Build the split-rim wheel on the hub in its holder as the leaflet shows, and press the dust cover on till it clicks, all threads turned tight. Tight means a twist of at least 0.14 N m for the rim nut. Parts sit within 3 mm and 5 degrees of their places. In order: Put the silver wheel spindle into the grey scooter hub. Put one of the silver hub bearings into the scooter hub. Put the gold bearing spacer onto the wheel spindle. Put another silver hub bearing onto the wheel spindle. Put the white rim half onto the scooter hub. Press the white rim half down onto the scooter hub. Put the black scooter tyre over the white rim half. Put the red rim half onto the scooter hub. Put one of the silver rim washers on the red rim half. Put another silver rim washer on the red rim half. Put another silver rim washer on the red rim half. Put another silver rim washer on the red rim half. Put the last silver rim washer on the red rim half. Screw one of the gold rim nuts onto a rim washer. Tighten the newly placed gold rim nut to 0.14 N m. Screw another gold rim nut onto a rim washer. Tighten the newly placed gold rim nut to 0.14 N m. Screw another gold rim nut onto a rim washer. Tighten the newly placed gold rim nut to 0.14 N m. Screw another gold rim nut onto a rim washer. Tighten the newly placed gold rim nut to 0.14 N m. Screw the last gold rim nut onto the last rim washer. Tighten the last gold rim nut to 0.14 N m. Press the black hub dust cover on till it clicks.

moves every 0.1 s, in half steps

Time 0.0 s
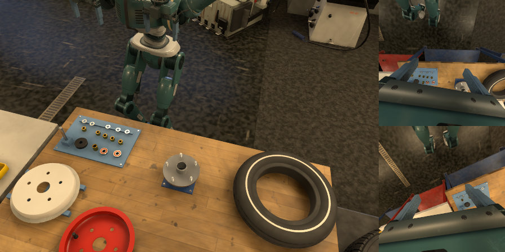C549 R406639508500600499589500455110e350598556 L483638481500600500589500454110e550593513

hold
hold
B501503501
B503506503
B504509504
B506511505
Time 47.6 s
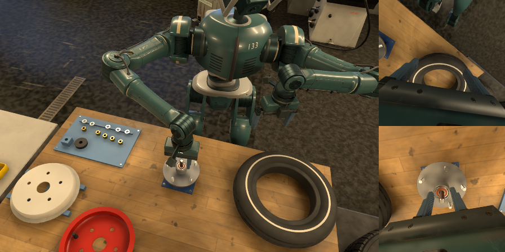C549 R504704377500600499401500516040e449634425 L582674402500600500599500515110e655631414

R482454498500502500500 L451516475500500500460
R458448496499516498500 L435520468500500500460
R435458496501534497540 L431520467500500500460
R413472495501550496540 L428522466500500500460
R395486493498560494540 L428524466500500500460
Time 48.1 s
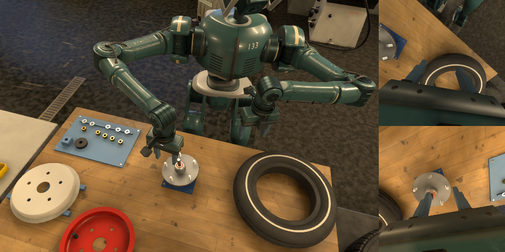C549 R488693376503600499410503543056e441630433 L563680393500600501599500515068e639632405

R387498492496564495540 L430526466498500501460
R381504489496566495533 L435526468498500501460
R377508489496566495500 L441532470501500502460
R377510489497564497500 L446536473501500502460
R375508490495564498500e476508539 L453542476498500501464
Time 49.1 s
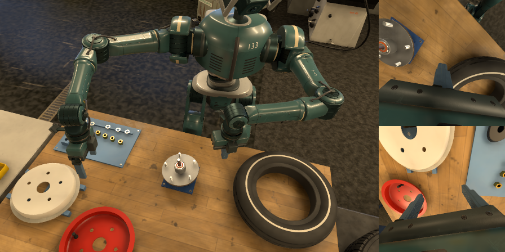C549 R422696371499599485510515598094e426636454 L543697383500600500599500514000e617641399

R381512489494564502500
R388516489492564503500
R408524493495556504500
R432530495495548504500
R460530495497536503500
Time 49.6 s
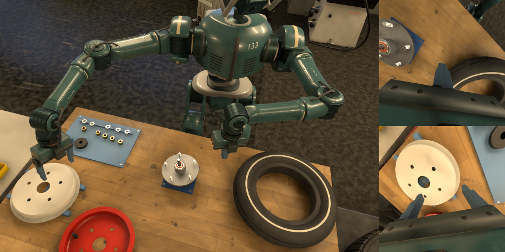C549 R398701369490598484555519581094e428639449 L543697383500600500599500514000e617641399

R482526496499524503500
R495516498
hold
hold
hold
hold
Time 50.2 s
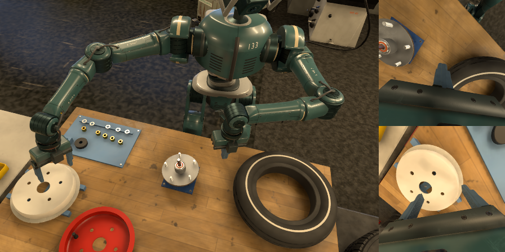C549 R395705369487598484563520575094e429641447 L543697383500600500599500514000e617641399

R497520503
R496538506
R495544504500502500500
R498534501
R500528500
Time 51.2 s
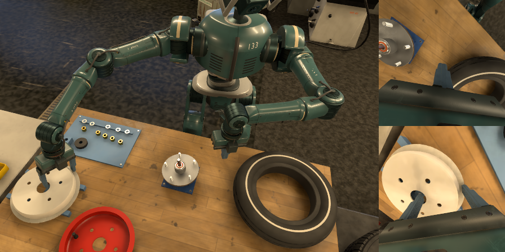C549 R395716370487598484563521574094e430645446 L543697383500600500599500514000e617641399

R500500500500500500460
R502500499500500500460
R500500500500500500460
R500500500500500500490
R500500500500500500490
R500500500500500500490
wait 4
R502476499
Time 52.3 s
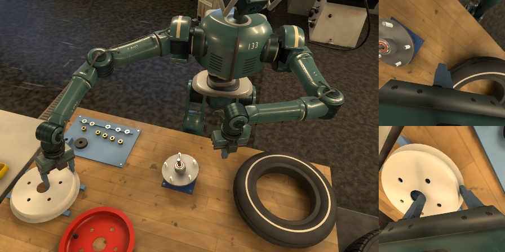C549 R395716370487598484563520575083e430645446 L543697383500600500599500514000e617641399

R504452501500498500500
R514440503496488501500
R526442512496478501500
R543454519498464501500
R557464522498452501500e478480550
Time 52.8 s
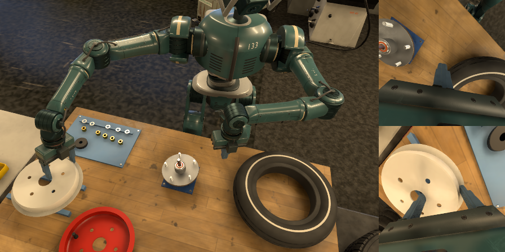C549 R399705371489598483554520582083e426640454 L543697383500600500599500514000e617641399

R564470524498446501500
R565470521498446501500
R564472518498446501500
R564472513498444501500
R562470512497446499500
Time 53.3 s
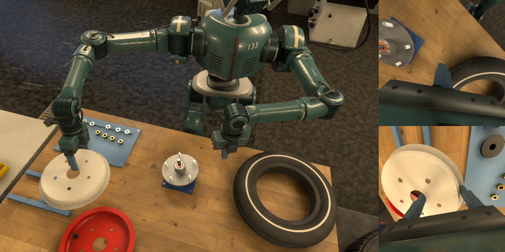C549 R417697378499598480502520598083e422638463 L543697383500600500599500514000e617641399

R561470510497446499500
R562474507497446499500
R567474504497446499500
R568476501497448499500
R568480499497448499500
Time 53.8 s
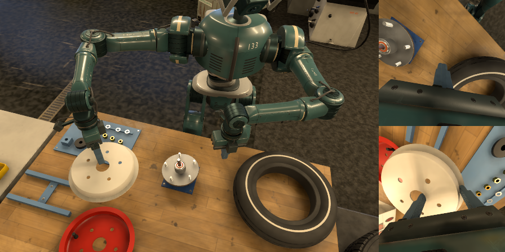C549 R433692379509598482458520589083e422637464 L543697383500600500599500514000e617641399

R572484500497446499500e507488483
R573486497497448499500e509486478
R579486495497448499500
R581490494497448499500
R585494493497446499500
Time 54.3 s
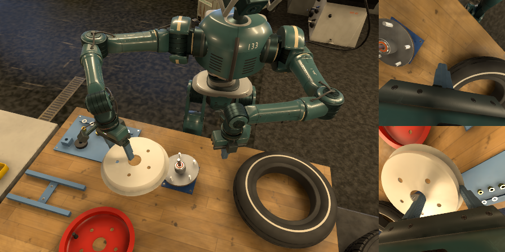C549 R453688378516598489420520557083e425635457 L543697383500600500599500514000e617641399

R588494492499446498500
R593494492499446496500
R592494490499448496500
R590498491499448498500e535492445
R586502490499452498500e537490449
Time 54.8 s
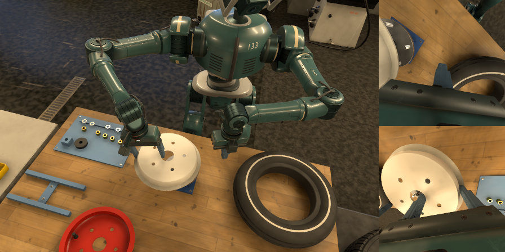C549 R477688376520598498403520510083e433633442 L543697383500600500599500514000e617641399

R566516493499466496500
R539530497499482496500
R516536498499492498500
R506530500
R503518501
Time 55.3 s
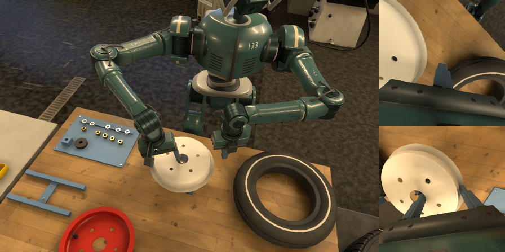C549 R490696375520598502403520487083e438635436 L543697383500600500599500514000e617641399

hold
R498498501
R498498501501500496500
hold
hold
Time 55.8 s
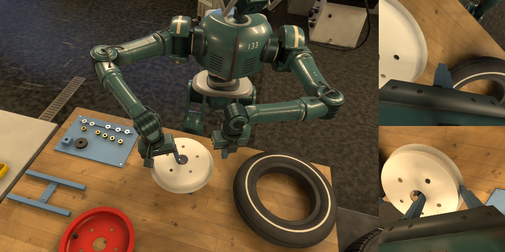C549 R490697375521598502403521487083e437636436 L543697383500600500599500514000e617641399

hold
R495506504
R489518506499498498500
R491528505
R497534503
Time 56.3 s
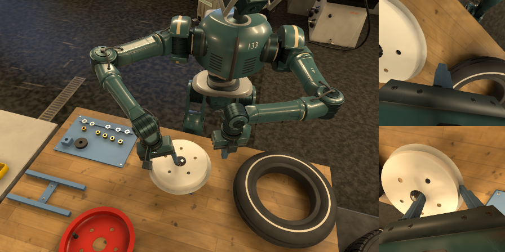C549 R488702375520598502403521486083e436637437 L543697383500600500599500514000e617641399

R502528499
R502526499500500500510
R500514500500500500505
R501506502
hold
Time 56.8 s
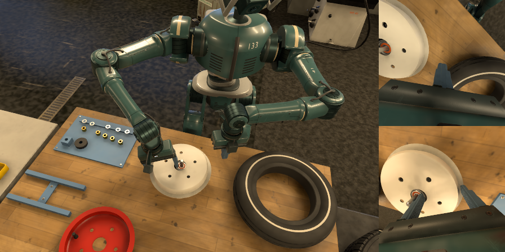C549 R488706375520598502403520486088e437640436 L543697383500600500599500514000e617641399

hold
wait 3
R497496499501500491500 L487520498
R496492499503500480500 L474540499
R493488498505500473500 L468550499502498499500
R493484498504500469500 L469550496
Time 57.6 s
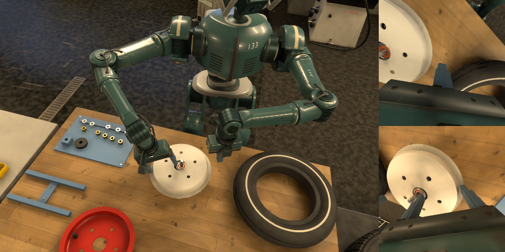C549 R488705375532595504406533487088e435642439 L538704382500600500599500515000e612644399

R495484498504502471500 L471542497
R496488499505502477500 L477528500
R500494500501500485500 L478514499498502501500
R506496500501500491500 L480506497
R511498500 L478502497501502502500
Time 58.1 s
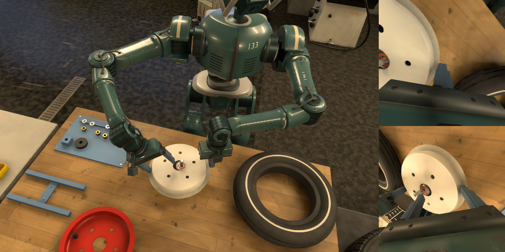C549 R487702375549587506414549489089e433645441 L533710382501600500599499515000e605648399

R520500501 L477502500
R522502501501494497500 L476500504499496504500
R523504498501488496500 L478498510499492504500
R522506496500486494500 L477498513498490507500
R522506496501486491500 L477500513498490507500
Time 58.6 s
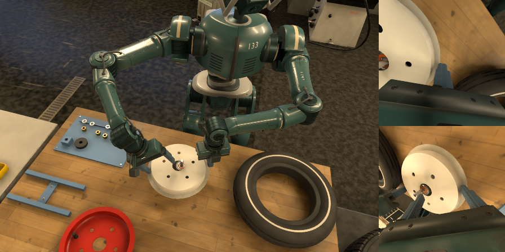C549 R486702374546588508413547484090e435644439 L532711383503600501598497520000e603648399

R523508500501488491500 L478500510498492507500
R523508500501490491500 L479502507498494507500
R524510502503492490500 L481504507498494507500
R524512502503494490500 L481506507498494507500
R523516505 L482510504
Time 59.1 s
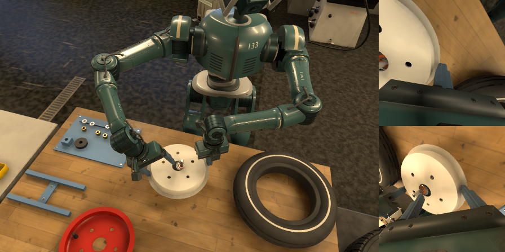C549 R487703373545589512414547477090e437645437 L531711385503600500596497527000e603648399

R524518506 L484514502500502506500
R524516506 L484514502
L484514502500502506500
hold
hold
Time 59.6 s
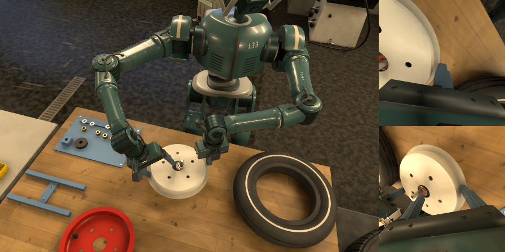C549 R486704373545589511414546477090e437645436 L531712385502600500596498527000e603649399

R524506506e503500497 L484508502500500506500e498510501
R524500506505496490500 L484502504500498506500e496500499
R525498504505492490500 L483502506500494506500
R525500504503490490500 L482500509499494504500
R524502506503498490500 L482500504500500506500
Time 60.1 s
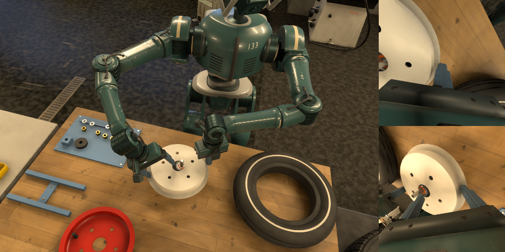C549 R487703372544589513415546474090e438644435 L531712386503600500595497530000e603648399

R522502509503504490500 L486500497500506506500
R521502512503508490500 L487500492498510507500
R521502512503510490500 L486500490498510507500
R522504509 L486500490498508507500
R524508506503502490500 L485504495
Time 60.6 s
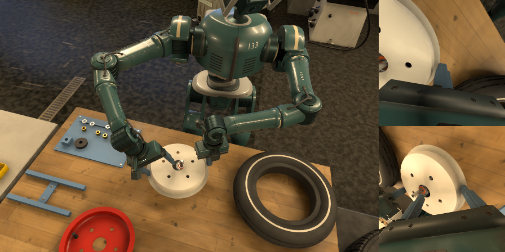C549 R486703373545589510414546479090e436644438 L531712384503600500597497525000e603648399

R525512504503498490500 L483508500498498507500
R524514502503492490500 L482512504500494506500
R524514502 L482514504
hold
R523514505505498490500
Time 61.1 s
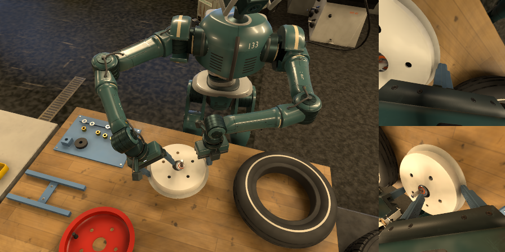C549 R487703373545589511414546477090e436644437 L531712385503600500596497527000e603648399

hold
hold
R523522505 L483524500
R521530505 L485530501
R510528503 L496530501
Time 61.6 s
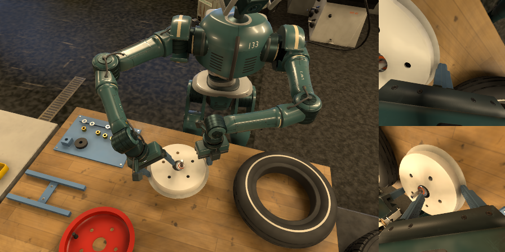C549 R487704373544589511414546477089e437644436 L531712385503600500596497527000e603649399

R499522503 L504524501
R496516501 L506514500
hold
hold
hold
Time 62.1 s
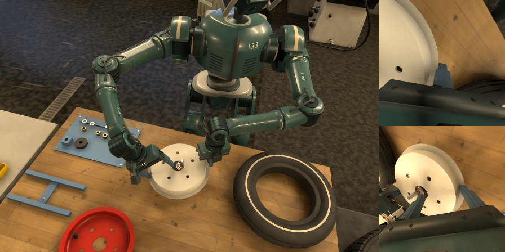C549 R486707373548587513416550477088e437646436 L532715385500600500597500526000e606650399

hold
R502498499496502512504 L520498501
R504496501494504525500 L535494502
R506496500493504528500 L534476500498506501500
R504500501494502524500 L526458495500512500500
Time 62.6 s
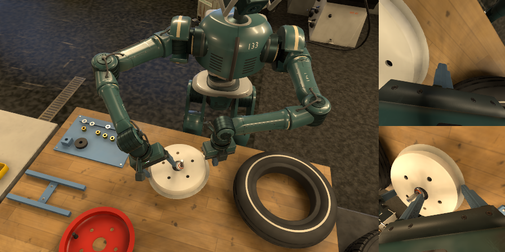C549 R487706373538592510411539478092e437643436 L537714386500600500597500526000e611649399

R503508501 L520448491500514500500
R503518501499500504500 L517446489500512500500
L514454493500510500500
L511466494500508500500
L505482496500506500500
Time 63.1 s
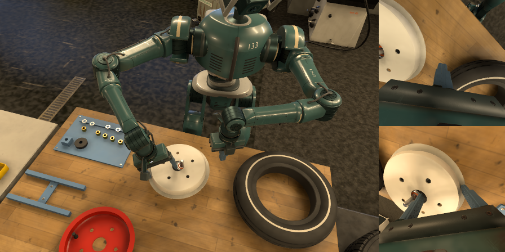C549 R487708373530595507408531477092e438643435 L542700383500600500599500514000e616642399

R500502500
R500502500
hold
R500500500500500500460
R500500500500500500460
